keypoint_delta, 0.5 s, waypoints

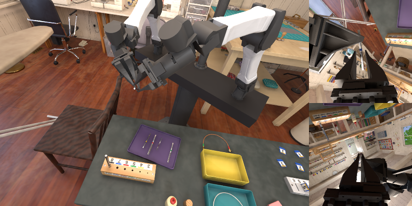R -29 340 398, 41 22 -89, 86 -42 29, 6. L -24 309 370, -77 62 -17, 59 58 -56, 24. Camera 547, 7 72 69, 100 -9 0

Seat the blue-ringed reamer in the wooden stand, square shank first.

R492508494509491502500500502 L493494475500505523503504524
